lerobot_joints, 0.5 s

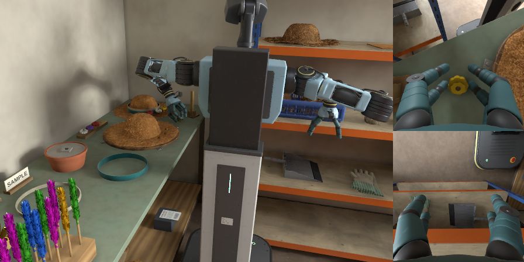R joints 114 117 -123 139 75 -91 -65, 272 -388 845, 0 0 -100, 0 100 0, 112, tips 19 -66 131, 19 66 131, -19 66 131, -19 -66 131. L joints 87 63 -115 70 133 -80 -33, 431 357 792, -27 -53 -80, -89 45 0, 31, tips 19 24 130, 19 -23 130, -19 -27 131, -19 25 131. Torso joints 637. Base. Camera -1184 -82 1386, 91 19 -37, 22 -98 3
{"right_j1.pos": 113.7, "right_j2.pos": 116.7, "right_j3.pos": -122.6, "right_j4.pos": 138.8, "right_j5.pos": 74.8, "right_j6.pos": -90.6, "right_j7.pos": -65.0, "right_grip.pos": 100, "right_thumb_x.pos": 18.6, "right_thumb_y.pos": -65.9, "right_thumb_z.pos": 131.1, "right_index_x.pos": 18.6, "right_index_y.pos": 65.7, "right_index_z.pos": 131.2, "right_middle_x.pos": -18.6, "right_middle_y.pos": 65.7, "right_middle_z.pos": 131.2, "right_ring_x.pos": -18.6, "right_ring_y.pos": -65.7, "right_ring_z.pos": 131.2, "left_j1.pos": 86.7, "left_j2.pos": 63.3, "left_j3.pos": -115.5, "left_j4.pos": 70.0, "left_j5.pos": 133.1, "left_j6.pos": -80.2, "left_j7.pos": -33.1, "left_grip.pos": 28, "left_thumb_x.pos": 18.7, "left_thumb_y.pos": 24.0, "left_thumb_z.pos": 130.4, "left_index_x.pos": 18.6, "left_index_y.pos": -23.1, "left_index_z.pos": 130.1, "left_middle_x.pos": -18.6, "left_middle_y.pos": -26.9, "left_middle_z.pos": 130.6, "left_ring_x.pos": -18.6, "left_ring_y.pos": 25.4, "left_ring_z.pos": 130.7, "t1.pos": 637.0, "forward.pos": 0.0, "left.pos": 0.0, "turn_left.pos": 0.0}

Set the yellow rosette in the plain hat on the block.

{"right_j1.pos": 113.9, "right_j2.pos": 116.7, "right_j3.pos": -122.6, "right_j4.pos": 138.8, "right_j5.pos": 74.8, "right_j6.pos": -90.8, "right_j7.pos": -65.0, "right_grip.pos": 100, "right_thumb_x.pos": 18.6, "right_thumb_y.pos": -65.8, "right_thumb_z.pos": 131.2, "right_index_x.pos": 18.6, "right_index_y.pos": 65.7, "right_index_z.pos": 131.2, "right_middle_x.pos": -18.6, "right_middle_y.pos": 65.7, "right_middle_z.pos": 131.2, "right_ring_x.pos": -18.6, "right_ring_y.pos": -65.7, "right_ring_z.pos": 131.2, "left_j1.pos": 101.6, "left_j2.pos": 72.1, "left_j3.pos": -120.0, "left_j4.pos": 95.2, "left_j5.pos": 108.8, "left_j6.pos": -72.8, "left_j7.pos": -10.3, "left_grip.pos": 30, "left_thumb_x.pos": 18.7, "left_thumb_y.pos": 25.4, "left_thumb_z.pos": 131.2, "left_index_x.pos": 18.6, "left_index_y.pos": -25.4, "left_index_z.pos": 131.2, "left_middle_x.pos": -18.6, "left_middle_y.pos": -25.1, "left_middle_z.pos": 131.7, "left_ring_x.pos": -18.6, "left_ring_y.pos": 25.5, "left_ring_z.pos": 131.7, "t1.pos": 636.4, "forward.pos": -0.2, "left.pos": 0.0, "turn_left.pos": 0.0}
